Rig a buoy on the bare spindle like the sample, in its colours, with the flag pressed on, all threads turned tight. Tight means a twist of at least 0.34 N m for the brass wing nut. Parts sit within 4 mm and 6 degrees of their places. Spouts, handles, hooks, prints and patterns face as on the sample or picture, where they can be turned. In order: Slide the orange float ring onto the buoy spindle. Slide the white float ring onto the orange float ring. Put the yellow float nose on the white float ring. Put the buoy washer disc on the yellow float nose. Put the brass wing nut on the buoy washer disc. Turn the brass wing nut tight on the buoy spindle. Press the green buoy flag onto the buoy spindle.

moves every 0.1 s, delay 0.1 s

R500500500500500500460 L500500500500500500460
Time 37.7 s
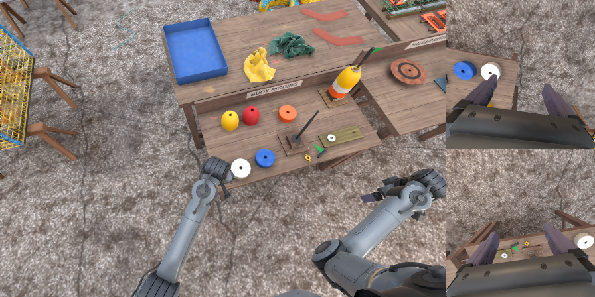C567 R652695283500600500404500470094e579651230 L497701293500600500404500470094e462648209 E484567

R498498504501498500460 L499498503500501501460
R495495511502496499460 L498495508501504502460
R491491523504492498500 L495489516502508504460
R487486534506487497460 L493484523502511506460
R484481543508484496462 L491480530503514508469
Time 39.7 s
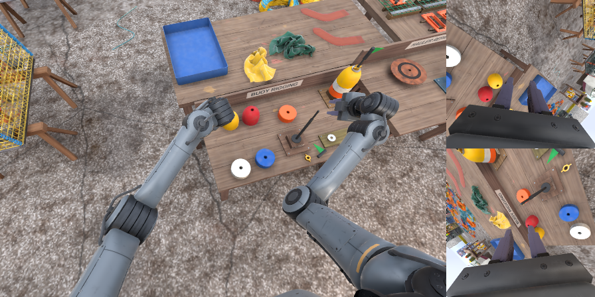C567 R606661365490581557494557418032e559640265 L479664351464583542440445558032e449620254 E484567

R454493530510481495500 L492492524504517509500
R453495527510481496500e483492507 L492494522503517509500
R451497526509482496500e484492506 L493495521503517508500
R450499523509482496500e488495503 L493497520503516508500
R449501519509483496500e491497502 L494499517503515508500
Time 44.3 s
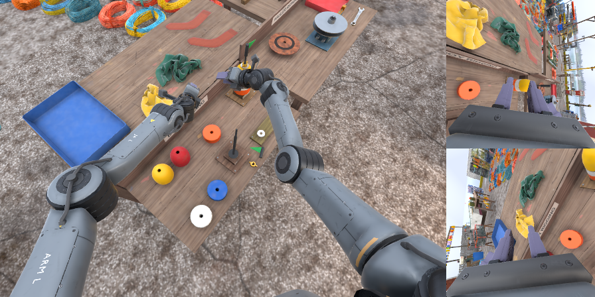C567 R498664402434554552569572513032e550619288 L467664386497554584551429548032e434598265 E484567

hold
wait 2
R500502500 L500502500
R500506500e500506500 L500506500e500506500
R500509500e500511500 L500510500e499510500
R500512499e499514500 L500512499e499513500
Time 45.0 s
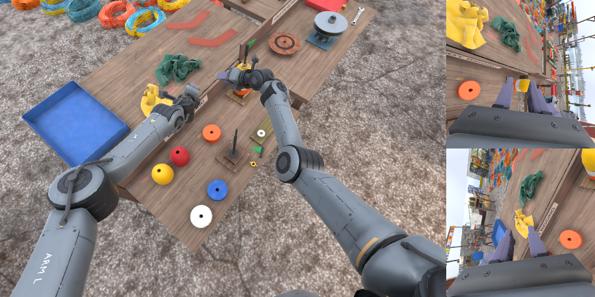C567 R498665402434554552569572513032e550618288 L467665386497554584551429548032e434597265 E484567

R500514500e499515500 L500513500e499514500
R500518500e500518500 L500518500e500518500
R500521500e501519500 L500521500e501520500
R500523500e501519501 L500523500e502521500
R500524500e501519501 L500524500e503522500
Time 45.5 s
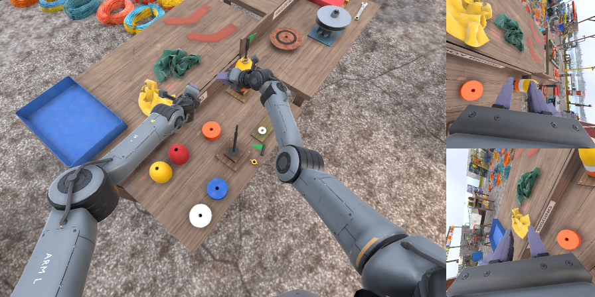C567 R498665401434554552569572512032e550618288 L467665386497554584551429548032e434597265 E484567

R500522500e501519501 L500523500e502522500
R500520500e500519500 L500520500e500520500
R500518501e500519500 L500518500e499519500
R500518500e500520500 L499518500e499519500
R500519500e500520500 L499519500e500519500
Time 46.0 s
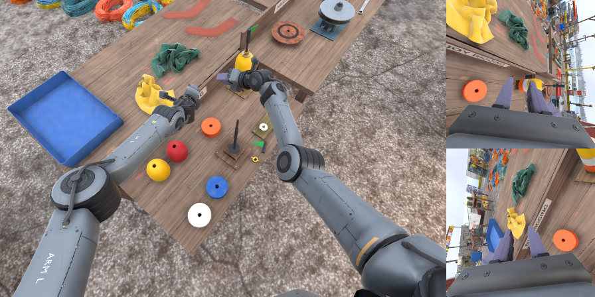C567 R498666402434554552569572513032e550618288 L467666386497554584551429548032e435598264 E484567

R500521500e500520500 L500520500e501520500
R500519500e500520500 L500519500e500520500
R500519500e500520500 L500520500e500520500
R500519500e500520500 L500519500e500519500
R500519500e500520500 L500518500e500519500
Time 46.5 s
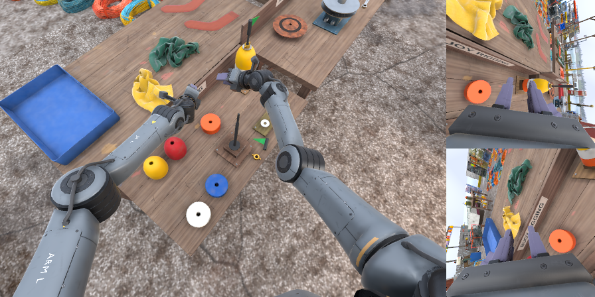C567 R498666402434554552569572513032e550618288 L467666386497554584551429548032e435598264 E484567

R500520500e500519500 L500519501e501519500
R500521500e500519500 L500520500e501520500
R500520500e500519500 L500520499e500520500
R500519500e500519500 L500519500e500519500
R500518500e500520500 L500519501e500519500
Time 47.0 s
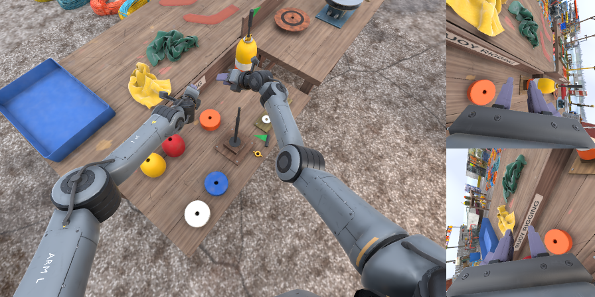C567 R498667401434554552569572513032e550618288 L467666386497554584551429548032e435598264 E484567

R500518500e500520500 L500519500e500519500
R500519500e500519500 L500519500e499519500
R500519500e500519500 L500519500e499519500
R500519500e500520500 L500519500e499519500
R500521500e500520500 L500520500e500520500
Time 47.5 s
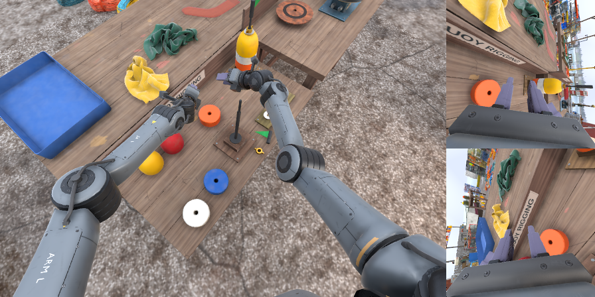C567 R498666402434554552569572513032e551618288 L467666386497554584551428548032e435598265 E484567

R500521500e500520500 L500520500e500520500
R500519500e499520500 L500519500e499520500
R500519500e500520500 L500520500e500520500
R500519500e500520500 L500520500e500519500
R501520500e500520500 L500520500e500520500
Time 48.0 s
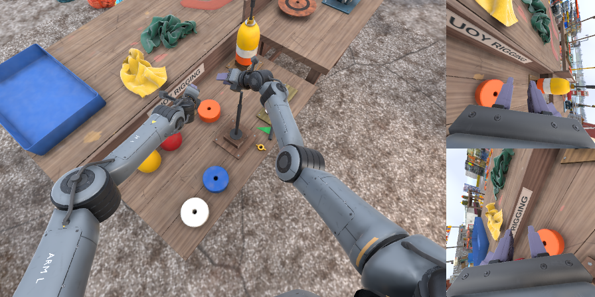C567 R498666402434554552569572513032e551618288 L467666386497554584551429548032e435598265 E484567

R500520500e500520500 L500520500e500520500
R500520500e500520500 L500520500e500520500
R500520500e500520500 L500519500e499520500
R500520500e500520500 L500520500e500520500
R500519500e499520500 L500520500e500520500
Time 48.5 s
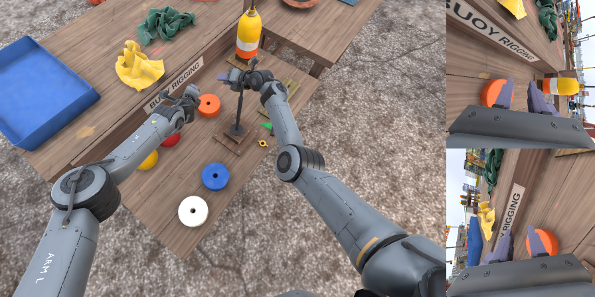C567 R498666402434554552569572513032e550618288 L467666386497554584551429548032e435598265 E484567

R500520500e500520500 L500520500e500520500
R500520500e500520500 L500519500e499519500
R500521500e500520500 L500520500e500520500
R500520500e500520500 L500520500e500520500
R500519500e500520500 L500520500e500520500
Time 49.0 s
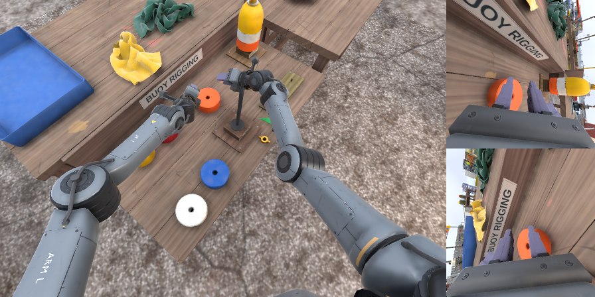C567 R498666401434554552569572513032e550618288 L467666386497554584551429548032e435598265 E484567

R500517500e499520500 L500518500e499519500
R500515500e498520499 L500515500e497517500
R500512500e498518499 L500511500e497514500
R500509500e500512499 L500508500e498510500
R500506500e500506500 L500506500e500505500
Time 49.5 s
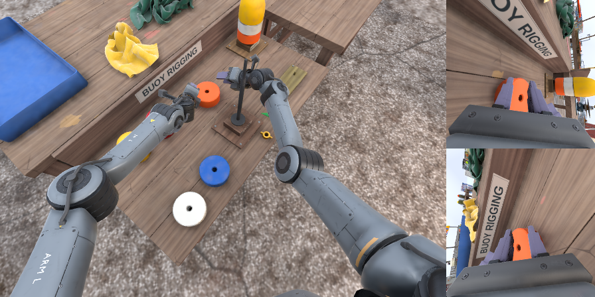C567 R498664402434554552569572513032e550619288 L467664386497554584551429548032e434597265 E484567

hold
hold
hold
hold
R497506500 L500506502
R493512501e507494507 L500513504
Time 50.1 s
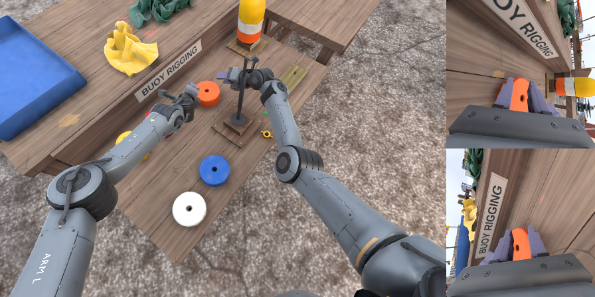C567 R498664402434554552569572513032e550619288 L467664386497554584551429548032e434598265 E484567

R491516501 L502517505
R491517500 L503517506
R490512498 L504512505
R491506497 L505506503
R492502496 L506501503
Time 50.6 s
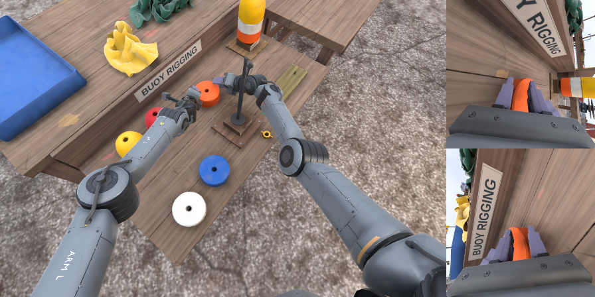C567 R493672401434554552569572513032e551615292 L468672388497554584551429548032e445602265 E484567

R492502496500499500500 L507501503
R492502495 L509501502500500499500
L509501500
hold
L509501499
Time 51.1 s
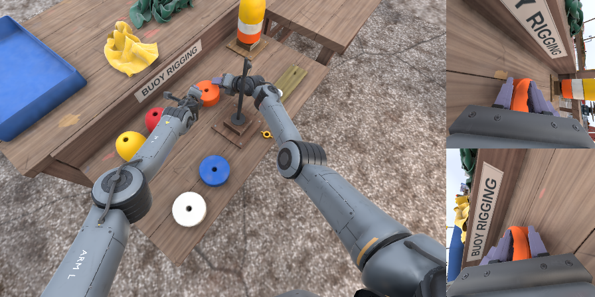C567 R493672401435554553570571513033e551616290 L468672390495555584551429549032e451602265 E484567

R492501495 L509500499
R493495495 L509494499
R493486495 L509485500
R492473495 L508470501
R492462496 L508458502
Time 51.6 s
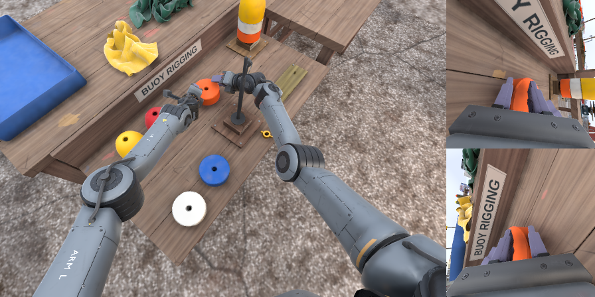C567 R493667401435555553570571513033e550618289 L468668389494555583551430550033e447600266 E484567

R492453497e487502493 L508450502
R492448497e485497497 L509446502
R493446496e486494500 L509444502
R494447496499499502500e487492502 L510443502501503498500
R498447495499501502500e487492501 L513443501501504498500
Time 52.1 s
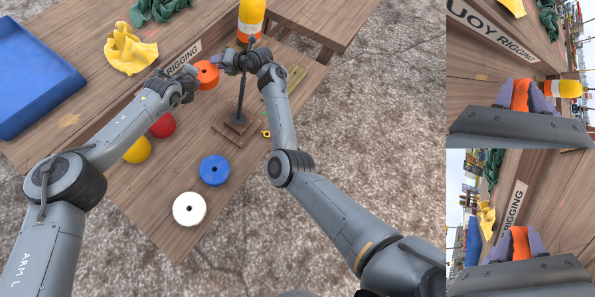C567 R493640401435555553570571513033e544619286 L468641389494555583551430550033e432588268 E484567

R501447493499502501500e486492500 L516444500501506498500
R505447491499504501500e485493498 L520444499501508497500
R509449489499507502500 L523445499501510497500
R513451487499509502500 L527447498501512498500
R516452485499510502500 L530449496501513498500
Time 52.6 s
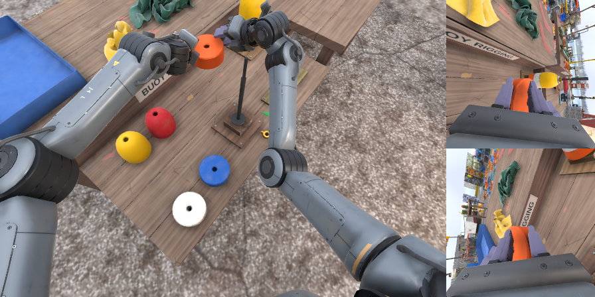C567 R499611398442555560571571504033e539616285 L474612389504555583556430544033e427574269 E484567

R518453484499511502500 L532450495500514497500
R518454482500512502500 L533451494500516497500
R519456478500513501500 L534453491501517498500
R520460474499515501500 L536457487501518498500
R520466468499516502500 L536464481500520498500e501481499
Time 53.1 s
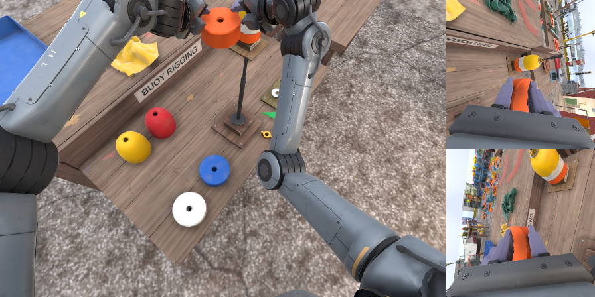C567 R513586388459555573570570486033e537617285 L486586386525555580566430528033e428561269 E484567

R519474463500517502500 L536471476500521497500e496486497
R516485458500517502500 L533482471500521497500
R513494455500517502500e534519494 L532493467500521498500
R510499456500516502500e537515495 L530497466500520498500
R508503459500515502500e531510497 L529500468500518497500
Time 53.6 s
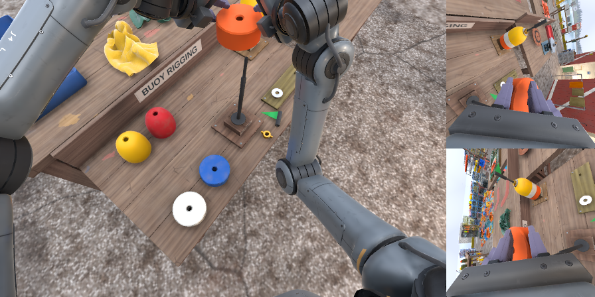C567 R526576366486555582561571464033e551624284 L500577373550556566571430505033e424555267 E484567

R504503470501511502500e519506499 L524500475500514497500
R501501481501506502500e510503499 L519500481500511498500
R497500492500503502500 L514499488
R495500499
hold
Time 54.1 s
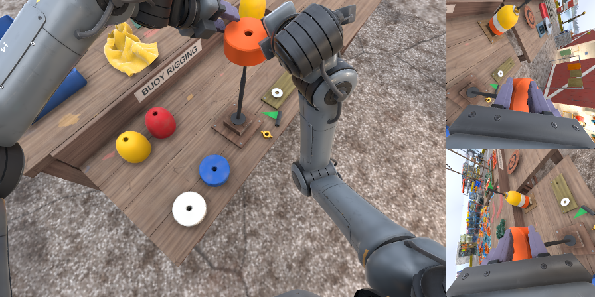C567 R530577354500555584554570454033e562626284 L505577364560555558571430493033e420557266 E484567

hold
R496505500 L511503494
R496510499 L512508493
R496512499 L512512493
R496514500 L511514494
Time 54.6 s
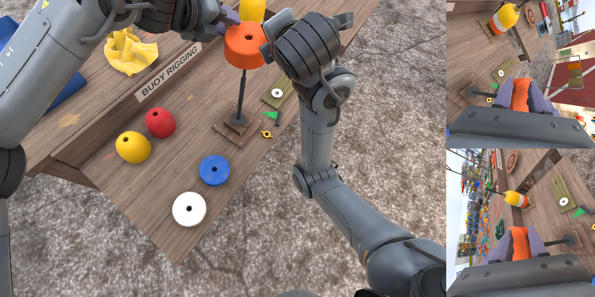C567 R530580353500555583554570454033e563628283 L506580364560555558571430493033e420558266 E484567

R495515502 L510514495
R494517502 L510515495
R495522501 L510522495
R495529501502498502500 L510529495
R495535501 L510535494
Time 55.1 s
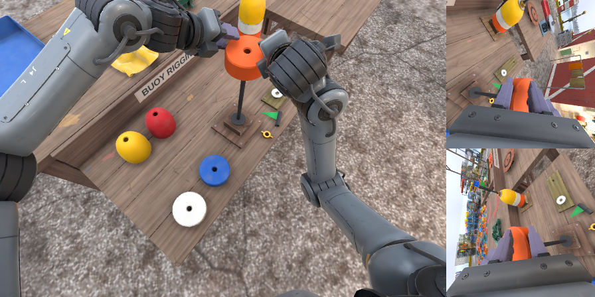C567 R530590353500555583554570454033e570633278 L506590364560555558571430493033e419564266 E484567

R495538501 L510538494
R494539501 L510539495
R494539501 L510539495
R494539501 L510539495
R494539501 L510539495
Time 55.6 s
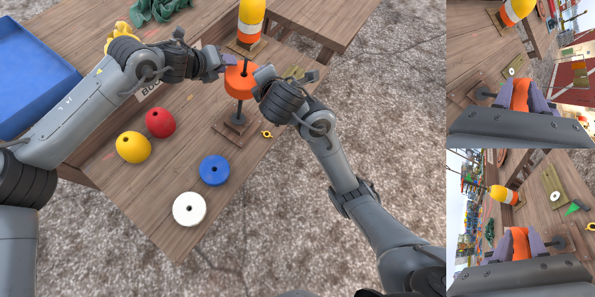C567 R530612353500554584555570454033e589635271 L506612364560555558571430493033e418576265 E484567

R494539500 L511539495
R494539500 L511539495
R494539501 L511540494
R494539501 L511539494
R494539501 L511539494
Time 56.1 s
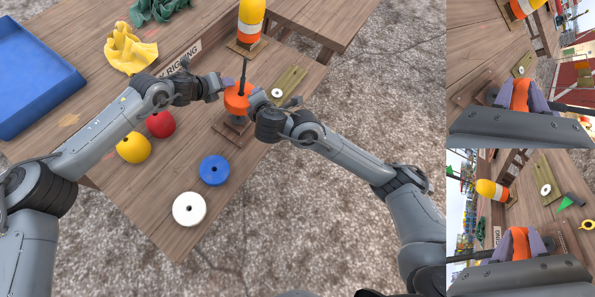C567 R530634353501554584555570455034e611620276 L505634364560555558571430493033e419587263 E484567

R494539501 L511539494
R495536501 L511537494
R495532501 L511532494
R494523501 L510524494
R493514501 L509517495
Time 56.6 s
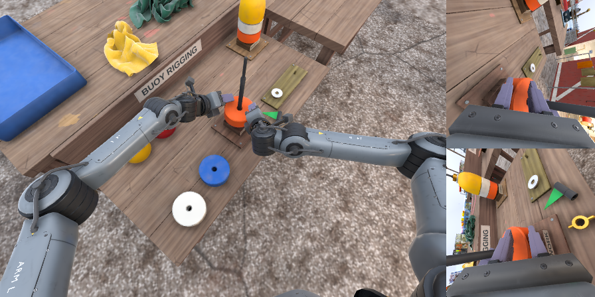C567 R531654353500554584555570455033e616601287 L506653364561555557571430492033e423597262 E484567

R493508500 L509510496
R493505501 L510506495
L510503495
R493499501
hold
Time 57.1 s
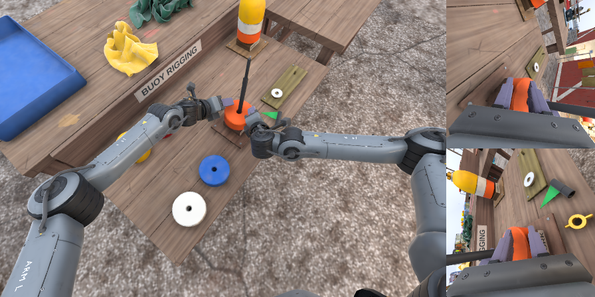C567 R531658353500554584555570455033e614599289 L506658364561555558571430492033e425600261 E484567

hold
R498499498 L504500497
R502498495 L499500499
R505497492 L492498498
R505496486 L485495495
R499491477500500501500 L479492486
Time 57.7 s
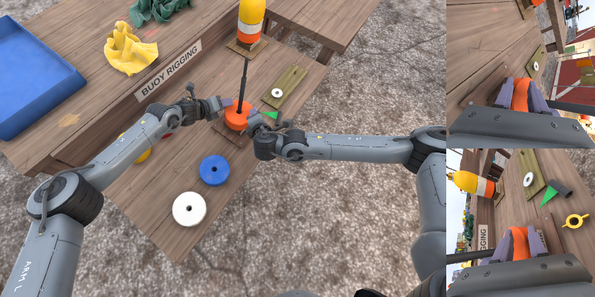C567 R532658351498554584554571455032e616596289 L505657363562554556570429492032e424600261 E484567

R494489470 L476489478
R494491474 L480491479
R496493482 L487493486
R499496492 L496496495
hold
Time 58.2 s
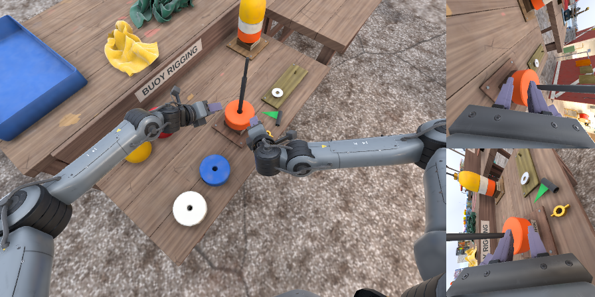C567 R531653339498554584553572455032e617592291 L494653354562554556570429492032e410599254 E484567

L501500500
hold
hold
hold
hold
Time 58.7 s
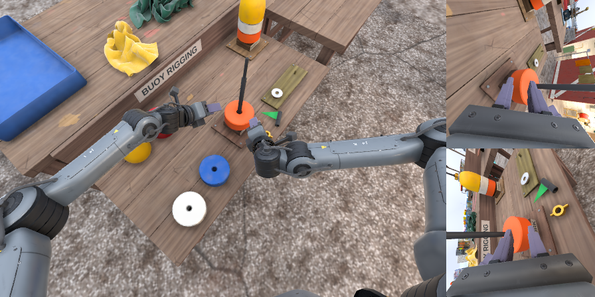C567 R531653338498554584553572455032e617592291 L494653354563554556569429492032e409599254 E484567

hold
hold
hold
hold
hold
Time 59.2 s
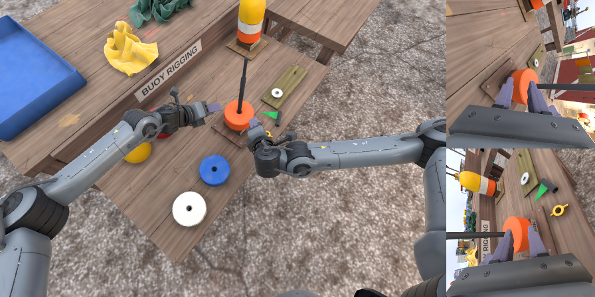C567 R531653338498554584553572455032e617592291 L494653354563554556569429492032e409599254 E484567

hold
R494500498500499500500 L494500497
R488500495501497500500 L487500492501499500500e486498492
R478501491502496499500 L476501485502497500500
R471501488503494498500 L468501480503496500500
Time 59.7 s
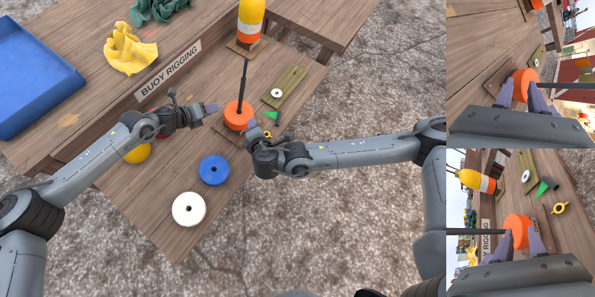C567 R528653337496553584554572457032e614590293 L492652352562554557570429492032e406598252 E484567

R465502484503493498500 L462502476504496500500
R462501483503492498500 L460502473504496500500
R462502481503492499500 L460503472504496499500
R462503480503492499500 L461503471504496499500
R462503479504492498500 L461503470504495500500
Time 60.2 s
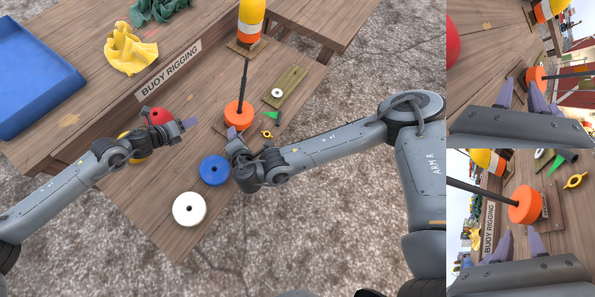C567 R509653328486548586562573470032e594586304 L471653338557550565570429492032e389599233 E484567

R461504478504492498500 L462503470504495500500
R461504476503492498500 L463505469504496500500e479492460
R462505474503493498500 L464505467504496500500
R462506473503493499500 L465506466504496499500
R462506472503493499500 L466506465503496499500
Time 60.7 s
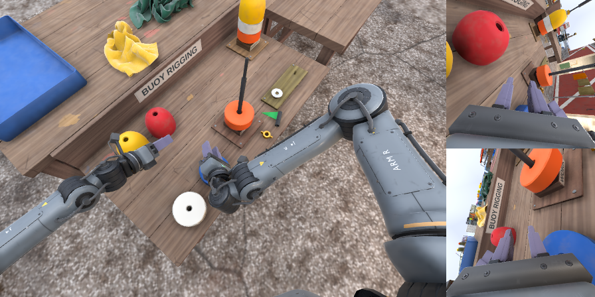C567 R488656315474543587568572485032e570587307 L450655321551544574571430493032e376597210 E484567

R463506470503493498500 L467506464503496500500
R463506469503493498500 L469507464504496500500
R465506471503493499500 L471507466504496500500
R470506475502494499500 L474506470503497500500
R478504482502496499500 L481504478502498500500
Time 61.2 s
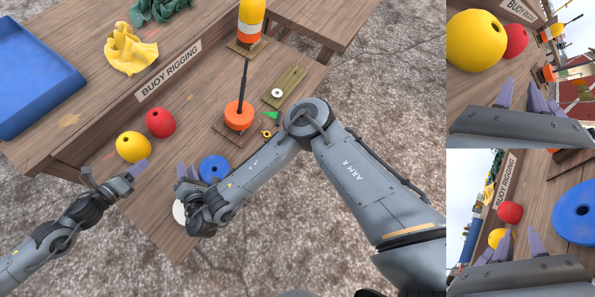C567 R467659299464538585571571498032e548593302 L432659300545539580571430494032e371591188 E484567

R486502489501497500500 L488503487501498500500
R494501495500498500500 L495501495
hold
hold
hold
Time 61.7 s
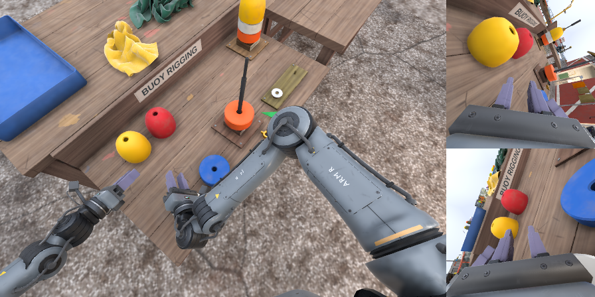C567 R460660293460537584571570503032e541595299 L426660293543538582572430495032e370587182 E484567

B499499500
B492495501
B481488501
L503502497500500499500 B469480502
B460473503
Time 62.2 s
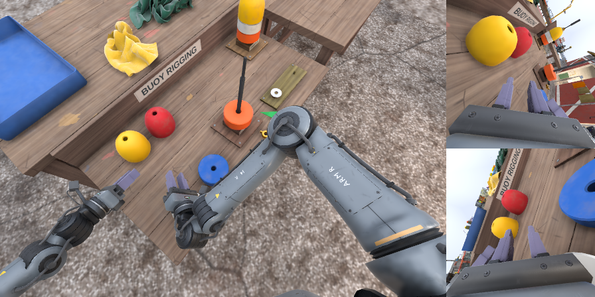C567 R460660293460537584571570503032e542595298 L426660294543537582572431495032e371588182 E484567

B456469503
B455469503
B459473503
B468479502
B480486501
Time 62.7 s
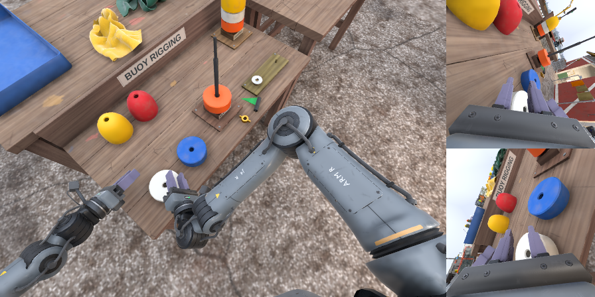C567 R461660293460537584571570503032e541595299 L427660293543537582571430495032e370588182 E484567

B492494500
hold
hold
hold
hold
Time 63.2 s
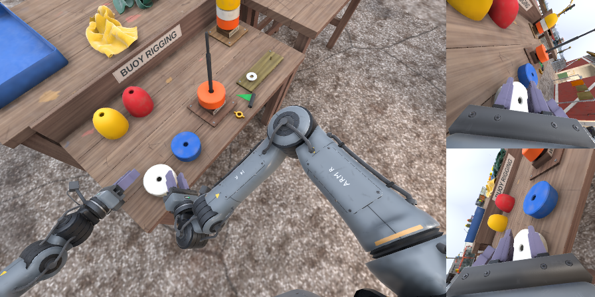C567 R460660293460537584571570503032e541595299 L426660294543537583571430495032e371588182 E484567

hold
hold
hold
hold
hold
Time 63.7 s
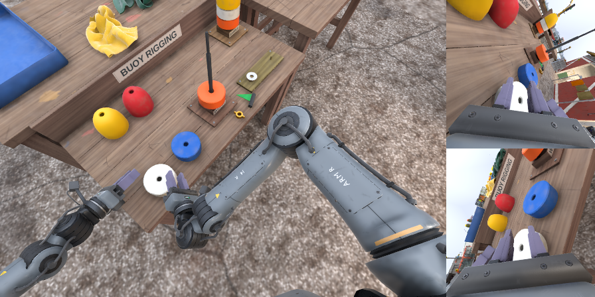C567 R460660293460537584571570503032e541595299 L426660294543537582571430495032e371588182 E484567

E500498
E500482
E501455
E501430
E501422
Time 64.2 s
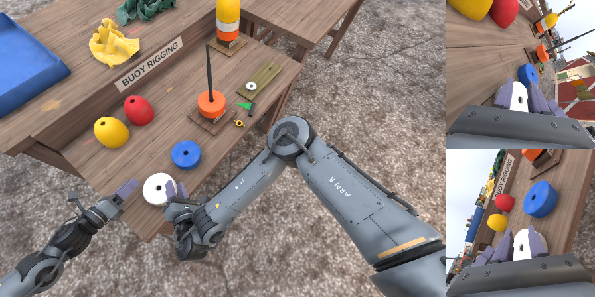C563 R460661291460537584571570503032e541596298 L427661292543537582571430495032e370589181 E484563

E501438
hold
hold
hold
hold
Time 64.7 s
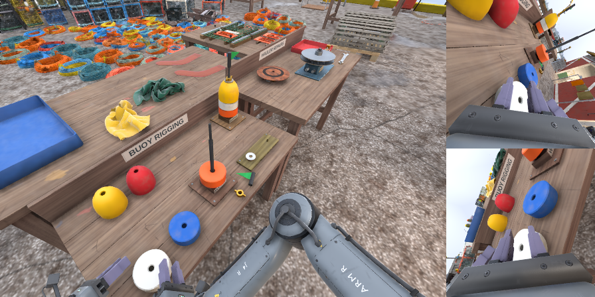C546 R461667287461537584571570502032e541602293 L427667288543537582571430494032e370594178 E484546

hold
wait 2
R499507501 L502507501
R498516502 L504516502
R497522502 L506523502
R495525503 L507525502
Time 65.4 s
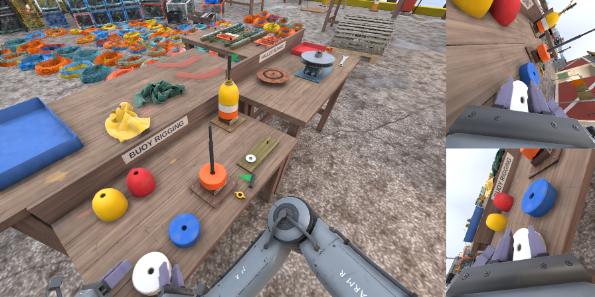C546 R460671288461537584571570503032e540603292 L428671289544537582571430494032e371597179 E484546

R493518502 L508518501
R492509501 L509508500
R491503500 L509504499
R492501500 L508501500
L508502499
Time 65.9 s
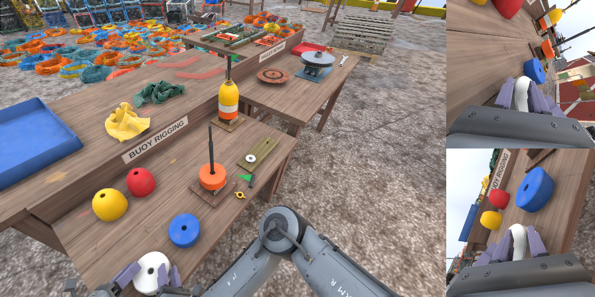C546 R457678289461537584572570503033e536606289 L431678290543537583571430494032e373603182 E484546

hold
hold
R494494500 L508495498
R494486500 L508487498
R494473500 L508474500
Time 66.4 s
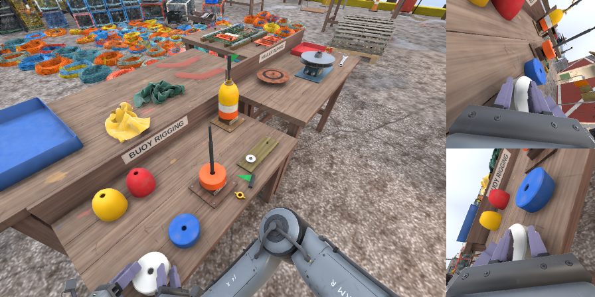C546 R457678289462537585573569502033e536607289 L431678289541538583573431495033e372603182 E484546

R494463500 L509464500
R495456500 L509455500
R495450500 L509450499
R496447503 L509448501
R497447506 L510449504
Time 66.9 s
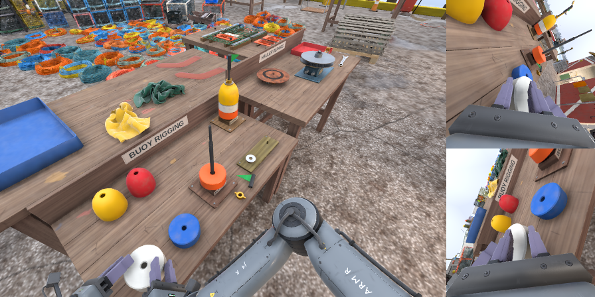C546 R456658289462538584573569502033e544604293 L431658290541538583573432496033e370592176 E484546

R498449510 L512450510
R500451515 L513451515500503497500
R502452522 L515453521
R503455527501500502500e521498504 L516456526
R504458530 L518458530
